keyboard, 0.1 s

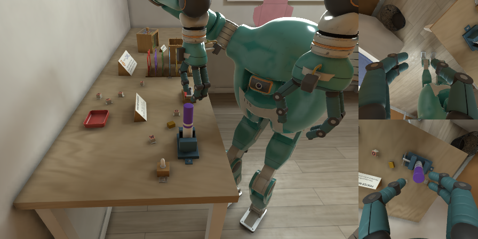R 37 290 546, 0 100 0, 47 0 -88, 44, tips 0 -34 145, 12 28 146, -12 28 146. L 248 257 348, 0 100 0, -70 0 72, 44, tips 0 34 145, 12 -28 146, -12 -28 146. Base. Camera 501, 0 58 82, 100 0 0

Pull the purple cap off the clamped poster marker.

R> a1 f13 s2 z4 L> x3 thumb 0 3 1 index 0 -4 1 middle 0 -4 1
